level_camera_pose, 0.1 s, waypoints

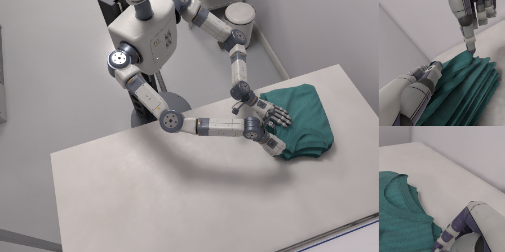R 351 1234 539, 29 91 31, 73 0 -69, 0, tips 16 37 126, 17 50 125, 6 45 63, -10 43 56, -22 41 51. L 337 1282 674, 37 90 -23, -77 44 47, 30, tips 55 -104 74, 27 -143 97, 5 -153 102, -18 -145 97, -40 -123 85. Base. Camera 1333, -3 89 46, 100 4 0
R588809385529591531573500431000t500500500i500500500m500500500r500500500l500500500 L584820418537590477423544547030t500500500i500500500m500500500r500500500l500500500 B500500500

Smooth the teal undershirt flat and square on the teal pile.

R588808385529590531573500431000t502522492i504480491l501499501 L584823418536590477423543547029r500501500l501501501
